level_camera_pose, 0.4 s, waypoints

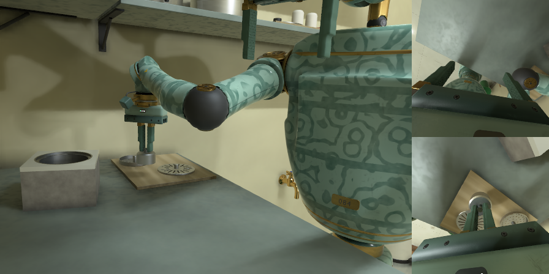R -164 195 852, 0 100 1, -98 0 22, 12. L 112 -48 463, 0 100 0, -74 0 67, 110. Camera 1116, 1 18 98, 100 -4 0
R459549463500600501402500522012 L528488366500600500426500567110

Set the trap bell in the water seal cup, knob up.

R446534452500600501402500518000
